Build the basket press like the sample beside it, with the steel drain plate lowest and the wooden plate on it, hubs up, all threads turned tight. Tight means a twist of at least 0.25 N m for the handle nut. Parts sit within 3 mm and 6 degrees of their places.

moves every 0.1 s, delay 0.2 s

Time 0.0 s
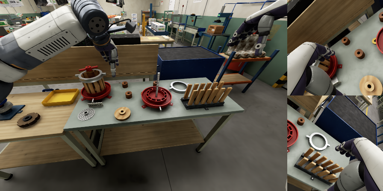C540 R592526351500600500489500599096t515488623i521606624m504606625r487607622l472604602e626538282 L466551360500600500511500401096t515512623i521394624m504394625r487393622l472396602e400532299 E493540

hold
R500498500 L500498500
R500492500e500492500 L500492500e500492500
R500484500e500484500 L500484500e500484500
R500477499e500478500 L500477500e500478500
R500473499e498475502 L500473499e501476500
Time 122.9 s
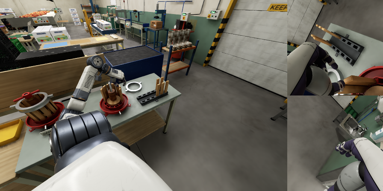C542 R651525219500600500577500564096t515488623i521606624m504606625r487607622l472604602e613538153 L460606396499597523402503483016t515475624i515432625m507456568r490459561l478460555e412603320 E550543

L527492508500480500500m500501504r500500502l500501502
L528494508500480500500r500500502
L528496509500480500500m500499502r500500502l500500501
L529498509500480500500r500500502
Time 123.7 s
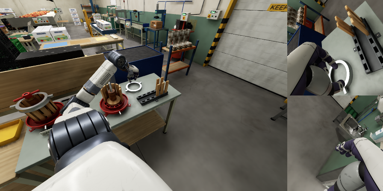C542 R651525219500600500577500564096t515488623i521606624m504606625r487607622l472604602e613538153 L482601403486597518427502432014t515474624i515432625m507457574r490459565l478461559e416595331 E550543

L529502509500479500500
L528502509500479500500
L527503510500480500500e536500522
L528504510500480500500
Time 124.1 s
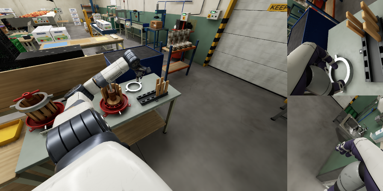C542 R651525219500600500577500564096t515488623i521606624m504606625r487607622l472604602e613538153 L495602407481597512453501412015t515474624i515432625m507456574r490460566l478461559e424583344 E550543

L529504509500480500500
L529503509500480500500
L529504509500480501500
L529505509500480501500
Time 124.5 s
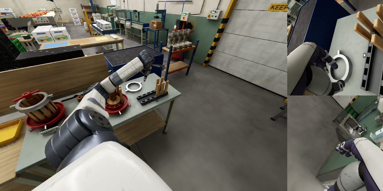C542 R651525219500600500577500564096t515488623i521606624m504606625r487607622l472604602e613538153 L505603410478597506477501403015t515474624i515432625m507456574r490460566l478461559e438587349 E550543

L528505509500480501500
L527506509500481500500
L527507510500480500500
L526509509500480501500
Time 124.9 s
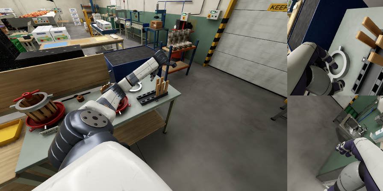C542 R651525219500600500577500564096t515488623i521606624m504606625r487607622l472604602e613538153 L516605414477597499506500400015t515474624i515432625m507456574r490460566l478461559e459590353 E550543

L525511509500480501500
L523514508500481501500
L518518507500482500500
L511521504500486500500
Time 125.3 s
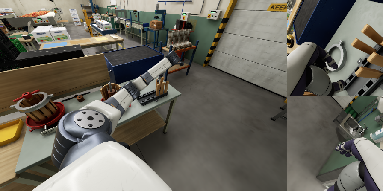C542 R651525219500600500577500564096t515488623i521606624m504606625r487607622l472604602e613538153 L527609418478597492534500406015t515474624i515432625m507456574r490460566l478461559e480588353 E550543

L504521502500491500500
L501514501
hold
hold
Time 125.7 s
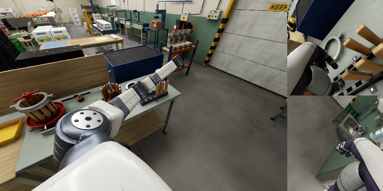C542 R651525219500600500577500564096t515488623i521606624m504606625r487607622l472604602e613538153 L531617419479597487551500414015t515474624i515432625m507456574r490460566l478461559e491586351 E550543

hold
hold
L499500500
hold
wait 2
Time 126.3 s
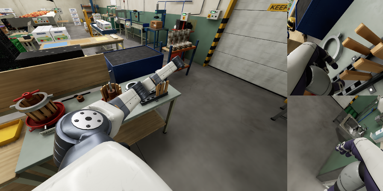C542 R651525219500600500577500564096t515488623i521606624m504606625r487607622l472604602e613538153 L531617419479597488550500414015t515474624i515432625m507456574r490460566l478461559e492587351 E550543

L499510501t500496500i500503500
L499519501
L500523501i500503500
L500519501t500497500i500503500
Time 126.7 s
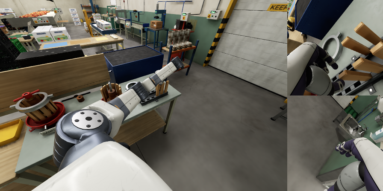C542 R651525219500600500577500564096t515488623i521606624m504606625r487607622l472604602e613538153 L531621419479597487550500414011t515471624i515434625m507456574r490460566l478461559e491588350 E550543

L500511500t500497500i500503500
Lt500497500i500503500
Lt500497500i500504500
L500500500t500497500
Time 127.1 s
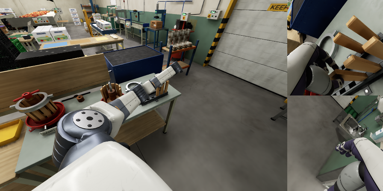C542 R651525219500600500577500564096t515488623i521606624m504606625r487607622l472604602e613538153 L531626419479597487550500414006t515468624i516437625m507456574r490460566l478461559e491590349 E550543

Lt499497500i500504500
L500499500t499497500i500504500
L500487500t500501500i500501500
L499475500500501500500t501495498i501505498m500500499
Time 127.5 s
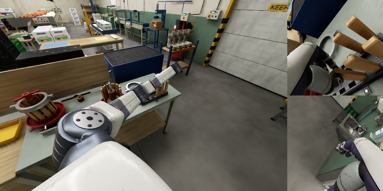C542 R651525219500600500577500564096t515488623i521606624m504606625r487607622l472604602e613538153 L531626419479597487550500414002t515465624i516440625m507456574r490460566l478461559e491590349 E550543

L497470499501506500500t502488496i502511496m500500497r500500497l501500497
L494473496500512500500t502483494i503515494e479498507
L489479493500517500500m500500497r500500497
L485483491500519500500m500500497r500500497l501499498
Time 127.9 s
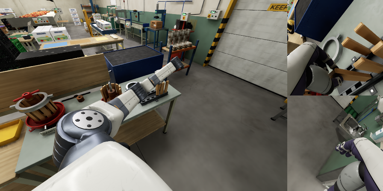C542 R651525219500600500577500564096t515488623i521606624m504606625r487607622l472604602e613538153 L530617419479597489545500411000t515464624i516442625m507456572r490460564l479461558e490588350 E550543

L482487490500520500500m500500497l501499498
L481488489499520500500m500500497r500500497l500500498
L481490488499519500500m500500497r500500497l500500498
L481491488500519500500
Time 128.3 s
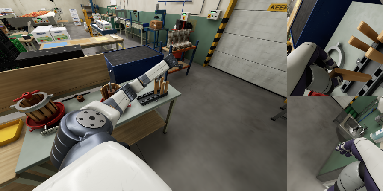C542 R651525219500600500577500564096t515488623i521606624m504606625r487607622l472604602e613538152 L523610415476597496516500401000t515464624i517442625m507456568r490460561l479460555e471591352 E550543

L480492488500520500500m500500497r500499497l500499498
L479493488500520500500
L479494488499519500500m500500497l500499498
L479494488499519500500e456489494
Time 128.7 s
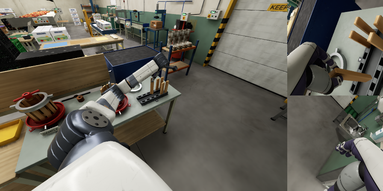C542 R651525219500600500577500564096t515488623i521606624m504606625r487607622l472604602e613538153 L516606411476597503491501400000t515464624i517442625m507456566r490460558l479460553e458592352 E550543

L479494488500520500500t502485495m500499498r499499499l500499499
L480494489500518500500
L488496493499512499500
Lr500498499
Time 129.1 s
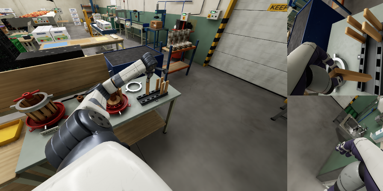C542 R651525219500600500577500564096t515488623i521606624m504606625r487607622l472604602e613538152 L506604405477597510460500408000t516464624i517442625m507455563r490459556l478458551e436587348 E550543

L500501500
hold
hold
L491498495500507500500
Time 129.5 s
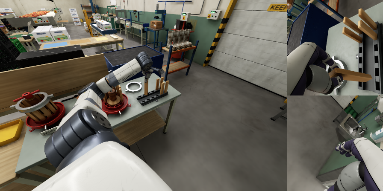C542 R651525219500600500577500564096t515488623i521606624m504606625r487607622l472604602e613538152 L505604405479597510456500410000t516464624i517442625m507455563r490457556l478458551e433586348 E550543

L482496490500515500500
L478495487500520500500e461483484
L479495487500521500500e469500480
L479496488500520500500
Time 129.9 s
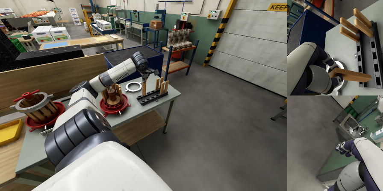C542 R651525219500600500577500564096t515488623i521606624m504606625r487607622l472604602e613538153 L499602402481597514441500419000t516464624i517442625m507455563r490457556l478458551e422580344 E550543

L478497489500519500500
L477497489500519500500
L477497489500520500500t503485495
L477497489500520500500
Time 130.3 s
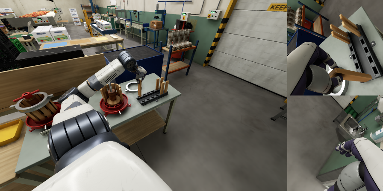C542 R651525219500600500577500564096t515488623i521606624m504606625r487607622l472604602e613538153 L492601397485597519423500436000t516464624i517442625m507455563r490457556l478458551e416586337 E550543

L477498489500520501500
L477499490500520501500
L477500490500520500500
L477500491499520500500
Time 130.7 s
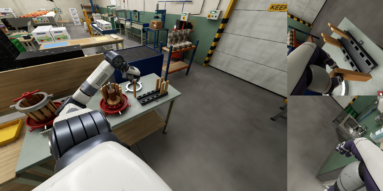C542 R651525219500600500577500564096t515488623i521606624m504606625r487607622l472604602e613538153 L482600393491597523408500461000t516464624i517442625m507455563r490457556l478458551e413594329 E550543

L477500491499520501500
L476501491500520501500
L477502492500520500500
L477503493500520500500
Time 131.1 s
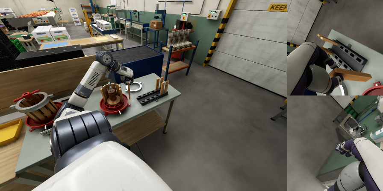C542 R651525219500600500577500564096t515488623i521606624m504606625r487607622l472604602e613538153 L473600389497597524401500489000t516464624i517442625m507455563r490457556l478458551e411598324 E550543

L476505494500519500500
L476507495500519501500e493494497
L477509497499520501500e487485497
L480511499499520501500e485481498
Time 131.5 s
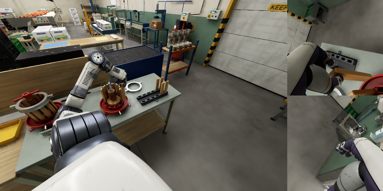C542 R651525219500600500577500564096t515488623i521606624m504606625r487607622l472604602e613538153 L463602386505597524402501517000t516464624i517442625m507455563r490457556l478458551e410599322 E550543

L483515501500519500500e487481499
L489517502500515500500e490485499
L494516502500510500500e494490500
L498510501
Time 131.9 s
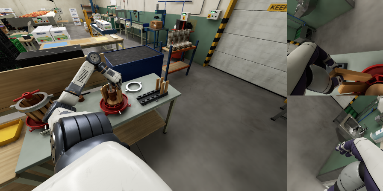C542 R651525219500600500577500564096t515488623i521606624m504606625r487607622l472604602e613538153 L455607386511597522410500544000t516464624i517442625m507455563r490457556l478458551e405593321 E550543

hold
hold
L500500500
L501502501
L501503502500499500500
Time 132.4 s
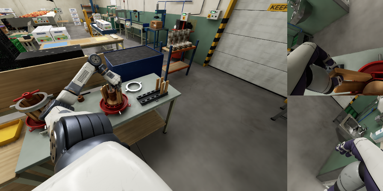C542 R651525219500600500577500564096t515488623i521606624m504606625r487607622l472604602e613538153 L455610386512597521413500549000t516464624i517442625m507455563r490457556l478458551e403590321 E550543

L501504502
L500505501
L500505500
L499505500
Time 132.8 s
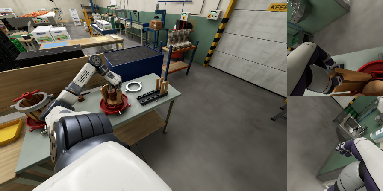C542 R651525219500600500577500564096t515488623i521606624m504606625r487607622l472604602e613538153 L455612387512597521412500548000t516464624i517442625m507455563r490457556l478458551e403590321 E550543

L499505500
L499506500500500499500
L499506500
L499505500500500499500
